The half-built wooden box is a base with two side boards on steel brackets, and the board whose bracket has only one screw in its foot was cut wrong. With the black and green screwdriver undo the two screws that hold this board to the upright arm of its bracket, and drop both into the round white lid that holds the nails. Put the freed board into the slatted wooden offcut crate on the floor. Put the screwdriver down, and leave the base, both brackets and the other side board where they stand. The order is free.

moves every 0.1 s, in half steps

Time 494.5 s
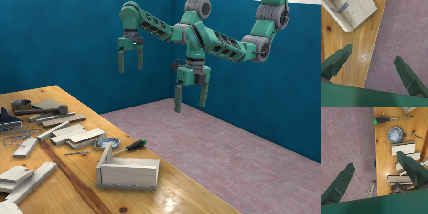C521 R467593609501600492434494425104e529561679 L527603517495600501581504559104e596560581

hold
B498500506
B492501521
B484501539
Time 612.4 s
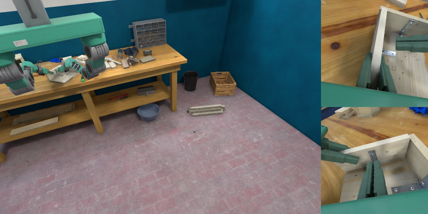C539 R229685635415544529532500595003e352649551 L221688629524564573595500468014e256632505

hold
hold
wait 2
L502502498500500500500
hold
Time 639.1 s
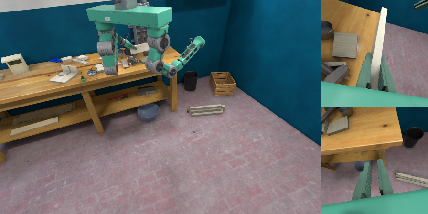C539 R550664654462564567587500549015e506657555 L434651668577558527533500406014e390651563

B503499495
B509500490
B517498480
B524497471
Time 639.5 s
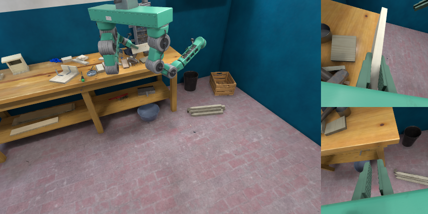C539 R554665653464564568589500546015e508657555 L439651671578558525530500405014e393651568

B531496463
B537494454
B543493447
B549492441
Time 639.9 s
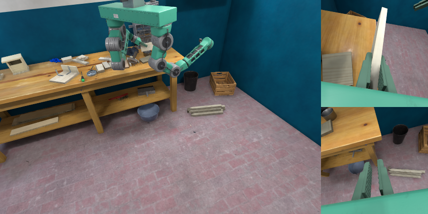C539 R575665649474564572594500534015e515657558 L463651682581558514517500401014e403651586

B554491435
B557491430
B560490426
B563489423
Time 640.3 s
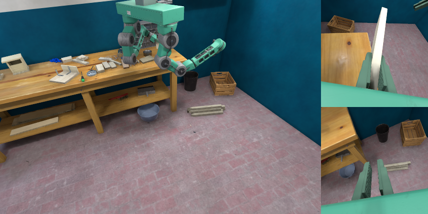C539 R606665637490564576599500513015e528657561 L504651693582558496495500400014e424651613

B564489421
B565488419
B565488419
B564489421
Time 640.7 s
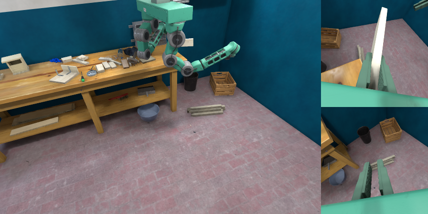C539 R638664616509564576599500488015e543657560 L552651695578558476471500404014e455651636

B562489424
B561490426
B557491430
B553491435
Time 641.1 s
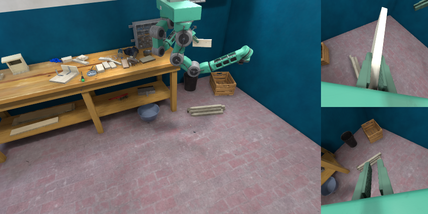C539 R662664589526564572594500466015e557657557 L596651686571558459450500413014e488651650

B548492441
B542494448
B536495456
L496500501 B530496463
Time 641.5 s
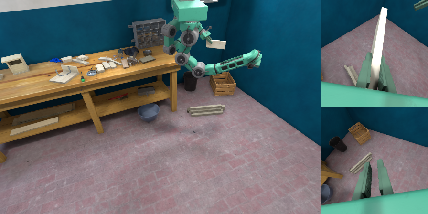C539 R674664567538564567587500451015e566657552 L626651673563558448436500423014e513651656

B523497471
B516498480
B509499489
B504500497
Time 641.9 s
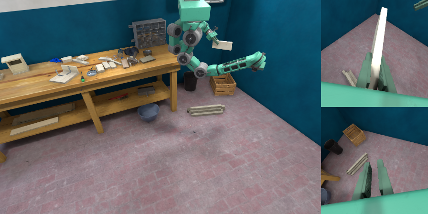C539 R678664557542564564584500445015e569657550 L637651666560558444432500427014e524651657

B505503500
B510507501
B516510500
B522514500
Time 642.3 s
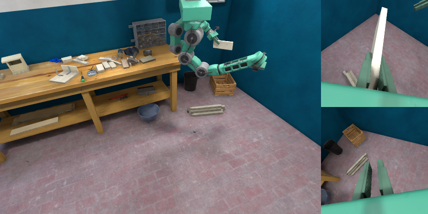C539 R682665560542564564584500445015e573657552 L640651669560558444432500427014e528651659

B528517500
B534520500
B538523500
B542526500
